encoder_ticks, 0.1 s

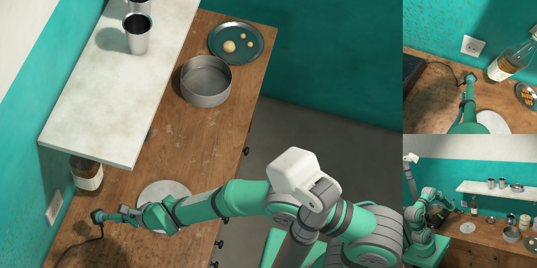R joints -89 -1 64 81 26 -11 131, 92 668 102, 7 71 -70, 88 28 37, 0. Torso joints 595. Camera -495 279 1704, 51 10 -86, 28 -96 5
1034,2032,2775,2968,2342,1926,3544,0,595

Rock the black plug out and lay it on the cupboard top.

1048,2097,2657,3020,2413,2010,3489,0,595
